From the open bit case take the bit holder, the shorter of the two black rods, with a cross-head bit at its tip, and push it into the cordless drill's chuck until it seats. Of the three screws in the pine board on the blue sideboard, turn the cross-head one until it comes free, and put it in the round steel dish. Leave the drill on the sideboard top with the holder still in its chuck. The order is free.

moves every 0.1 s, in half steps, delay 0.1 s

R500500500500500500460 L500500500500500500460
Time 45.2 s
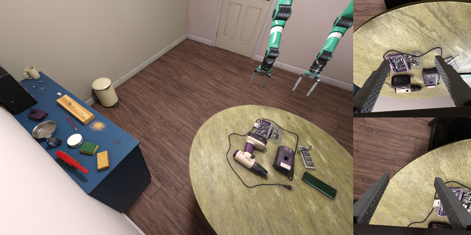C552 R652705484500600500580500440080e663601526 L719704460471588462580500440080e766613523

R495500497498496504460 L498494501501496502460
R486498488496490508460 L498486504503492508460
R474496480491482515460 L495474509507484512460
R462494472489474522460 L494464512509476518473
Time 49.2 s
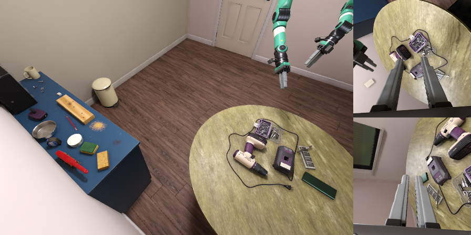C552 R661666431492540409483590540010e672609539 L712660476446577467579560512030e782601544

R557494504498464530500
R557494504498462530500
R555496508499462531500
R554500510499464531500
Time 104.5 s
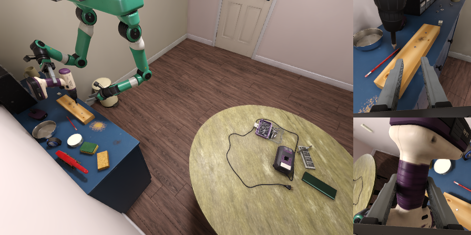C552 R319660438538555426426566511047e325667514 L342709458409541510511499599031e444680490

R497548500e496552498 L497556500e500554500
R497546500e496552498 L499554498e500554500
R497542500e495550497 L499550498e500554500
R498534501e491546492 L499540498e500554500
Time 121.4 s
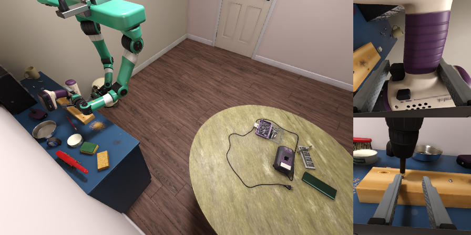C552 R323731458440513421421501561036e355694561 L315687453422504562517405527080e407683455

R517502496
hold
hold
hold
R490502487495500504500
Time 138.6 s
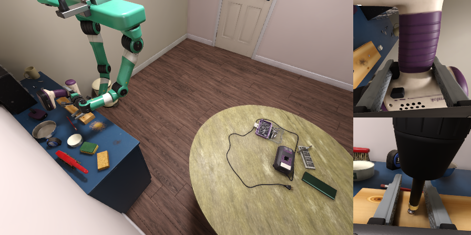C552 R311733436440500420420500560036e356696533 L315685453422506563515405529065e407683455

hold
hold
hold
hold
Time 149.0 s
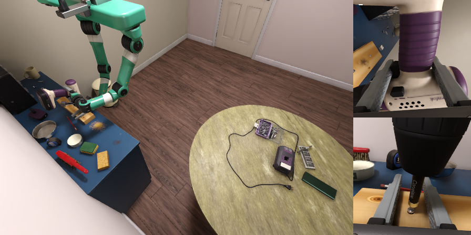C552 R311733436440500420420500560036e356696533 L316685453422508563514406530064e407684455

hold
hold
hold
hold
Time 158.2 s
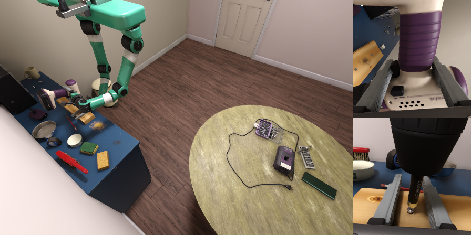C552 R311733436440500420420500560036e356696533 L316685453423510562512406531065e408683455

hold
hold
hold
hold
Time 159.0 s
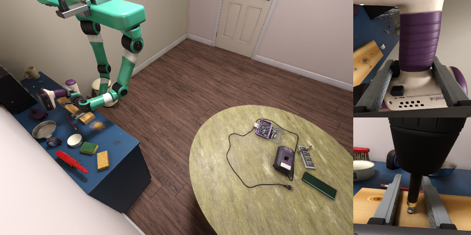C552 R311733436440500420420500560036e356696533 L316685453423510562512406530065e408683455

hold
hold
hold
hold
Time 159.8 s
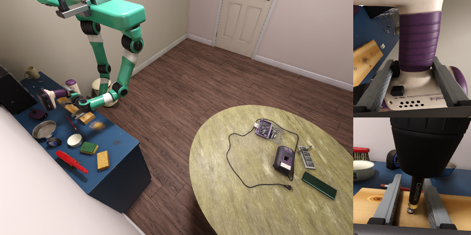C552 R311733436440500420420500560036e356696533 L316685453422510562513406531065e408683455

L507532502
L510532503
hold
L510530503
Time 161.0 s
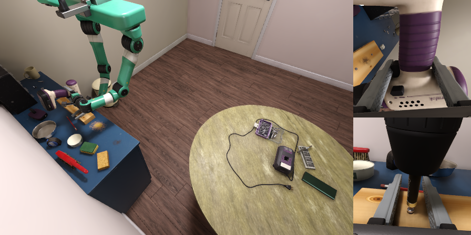C552 R311733436440500420420500560036e356696533 L317685452422509562513406531065e408684455

hold
hold
hold
hold
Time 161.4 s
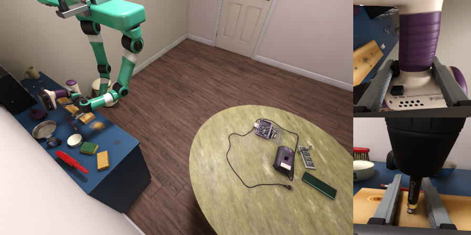C552 R311733436440500420420500560036e356696533 L317685452422510562513406531065e408684455

hold
hold
hold
hold
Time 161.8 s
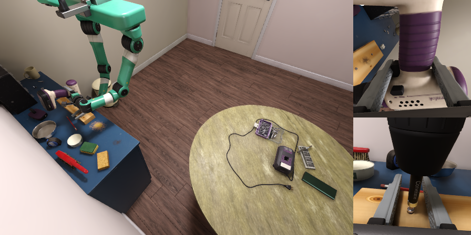C552 R311733436440500420420500560036e356696533 L317685452422510562513406531065e408684455

hold
hold
hold
hold
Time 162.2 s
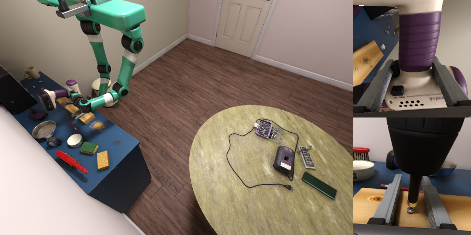C552 R311733436440500420420500560036e356696533 L317685452422510562513406531064e408684455

hold
hold
hold
hold
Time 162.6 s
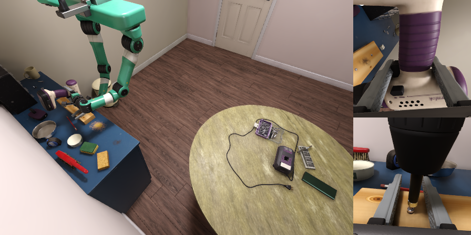C552 R311733436440500420420500560036e356696533 L317685452422509562513406531065e408684455

hold
hold
hold
hold
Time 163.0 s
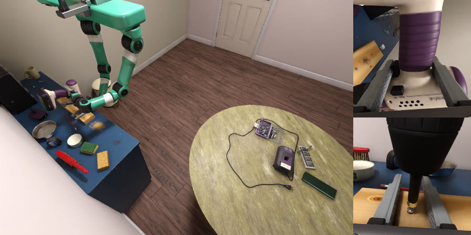C552 R311733436440500420420500560036e356696533 L317685452422510562513406531064e408684455

hold
hold
hold
hold
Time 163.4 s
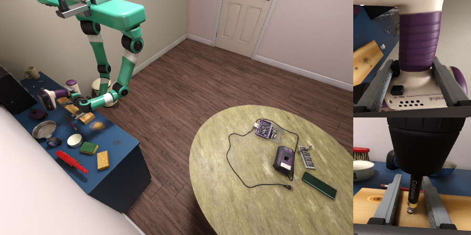C552 R311733436440500420420500560036e356696533 L317685452422510562513406531064e408684455

hold
hold
hold
hold
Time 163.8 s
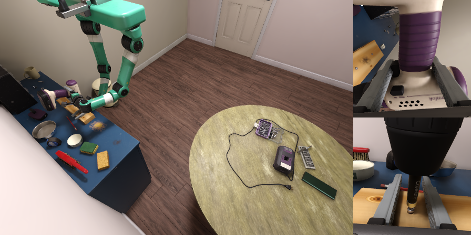C552 R311733436440500420420500560036e356696533 L317685452422510562513406531065e408684455

hold
hold
hold
hold
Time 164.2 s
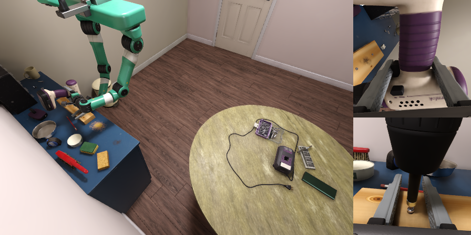C552 R311733436440500420420500560036e356696533 L317685452422510562513406531065e408684455

hold
hold
hold
hold
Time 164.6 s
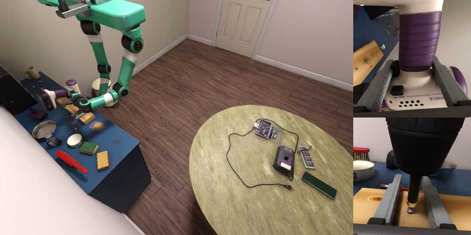C552 R311733436440500420420500560036e356696533 L317685452422510562513406531065e408684455

hold
hold
hold
hold
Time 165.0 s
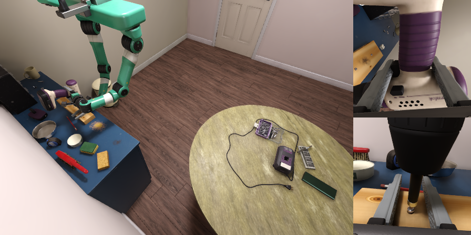C552 R311733436440500420420500560036e356696533 L317685452422509562513406531065e408684455

hold
hold
hold
hold
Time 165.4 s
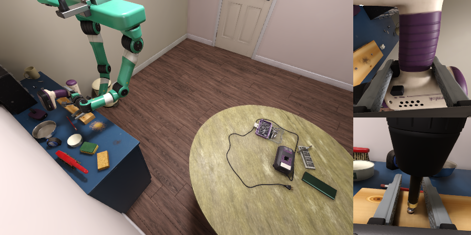C552 R311733436440500420420500560036e356696533 L317685452422510562513406531065e408684455

hold
hold
hold
hold
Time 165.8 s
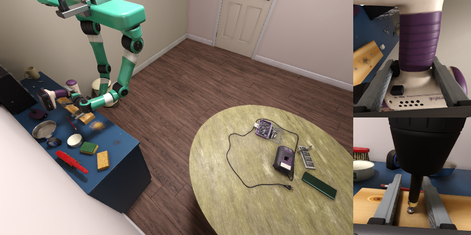C552 R311733436440500420420500560036e356696533 L317685452422510562513406531065e408684455

hold
hold
hold
hold
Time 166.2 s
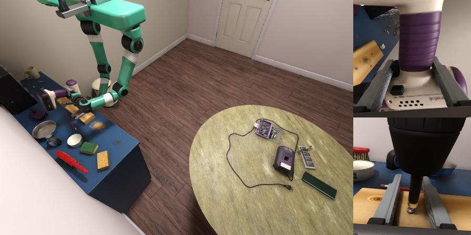C552 R311733436440500420420500560036e356696533 L317685452422510562513406531064e408684455

hold
hold
hold
hold
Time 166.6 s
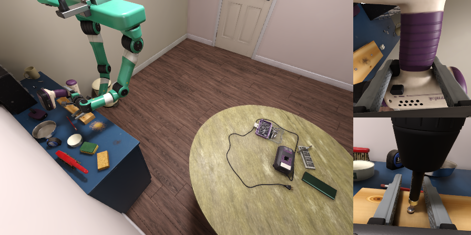C552 R311733436440500420420500560036e356696533 L317685452422510562513406531065e408684455

hold
hold
hold
hold
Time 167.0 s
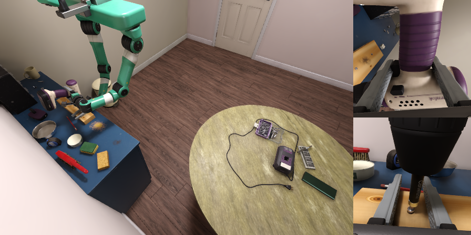C552 R311733436440500420420500560036e356696533 L317685452422510562513406531065e408684455

hold
hold
hold
hold
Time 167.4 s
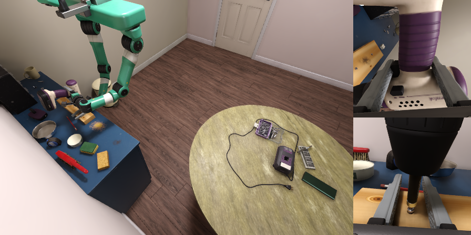C552 R311733436440500420420500560036e356696533 L317685452422510562513406531065e408684455

hold
hold
hold
hold
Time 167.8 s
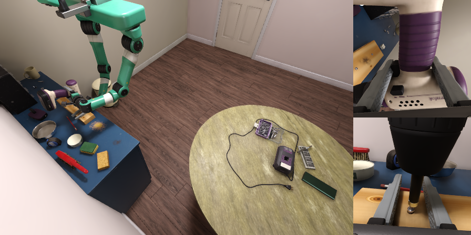C552 R311733436440500420420500560036e356696533 L317685452422510562513406531065e408684455

hold
hold
hold
hold
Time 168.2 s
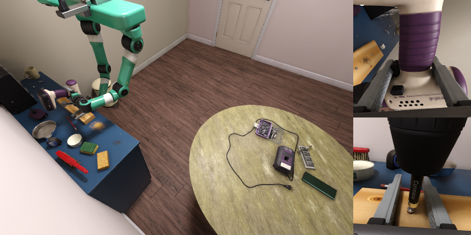C552 R311733436440500420420500560036e356696533 L317685452422510562513406531065e408684455

hold
hold
hold
hold
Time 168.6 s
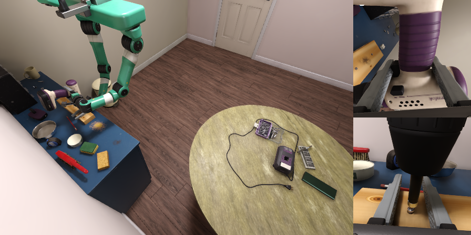C552 R311733436440500420420500560036e356696533 L317685452422510562513406531065e408684455

hold
hold
L505532503
L507532502
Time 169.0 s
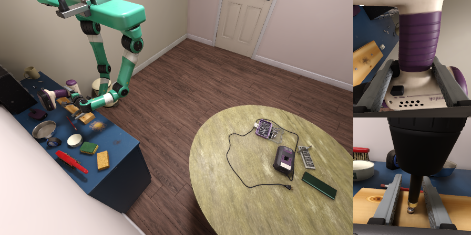C552 R311733436440500420420500560036e356696533 L317685452422510562513406531065e408684455

hold
L507532502
L508532504497500492500
hold
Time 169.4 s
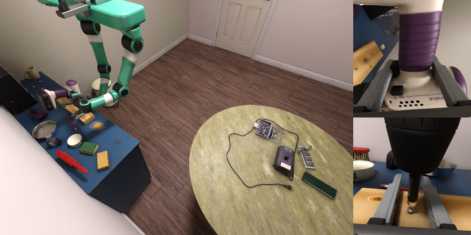C552 R311733436440500420420500560036e356696533 L318685452422509562513406531065e408684455

hold
hold
hold
hold
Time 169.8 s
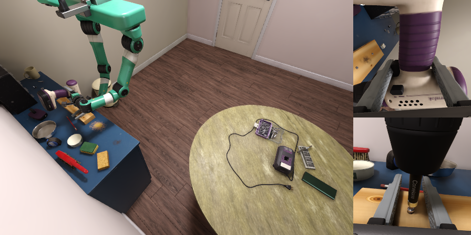C552 R311733436440500420420500560036e356696533 L318685452423510562512406531064e408684454

hold
L504532505
hold
hold
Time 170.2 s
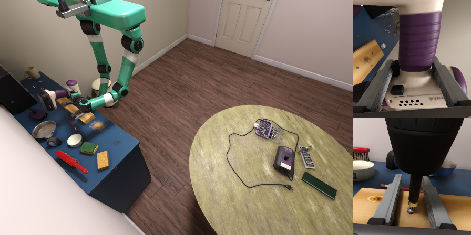C552 R311733436440500420420500560036e356696533 L318685452423511562513406532065e408684454

hold
hold
hold
hold
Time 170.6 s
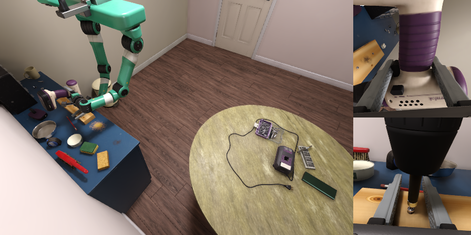C552 R311733436440500420420500560036e356696533 L318685452423511562513406531065e408684454

hold
hold
hold
hold
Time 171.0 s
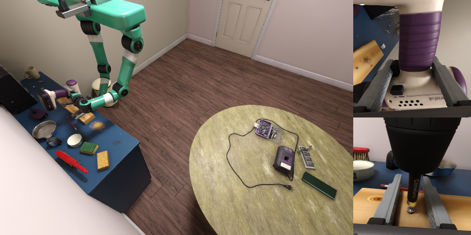C552 R311733436440500420420500560036e356696533 L318685452423510563512406531064e408684454

hold
hold
hold
hold
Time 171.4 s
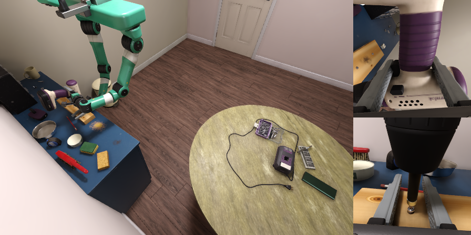C552 R311733436440500420420500560036e356696533 L318685452423511563512406531065e408684454

hold
hold
hold
hold
